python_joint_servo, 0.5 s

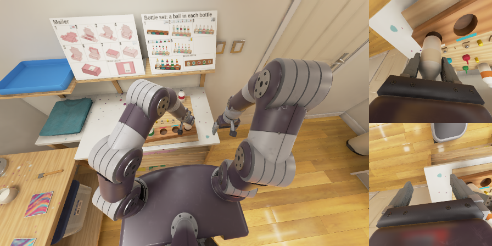R joints 16 3 25 125 0 28 -16, 320 -264 202, 0 0 -100, 0 100 0, 94. L joints -36 31 24 98 -2 2 2, 452 -91 136, 35 -25 -90, 58 82 0, 52. Torso joints 792. Base. Camera 12 -10 805, 54 -7 -84, -13 -99 0
right.servo_j([0.280, 0.046, 0.430, 2.175, 0.000, 0.492, -0.280])
right.gripper.move(0.094)
left.servo_j([-0.620, 0.536, 0.424, 1.709, -0.040, 0.031, 0.044])
left.gripper.move(0.052)
torso.move(0.792)
base.move(0.000, 0.000, 0.000)

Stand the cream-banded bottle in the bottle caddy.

right.servo_j([0.280, 0.072, 0.367, 2.208, 0.001, 0.496, -0.280])
left.servo_j([-0.617, 0.516, 0.548, 1.621, -0.063, 0.015, 0.063])
left.gripper.move(0.040)
torso.move(0.788)
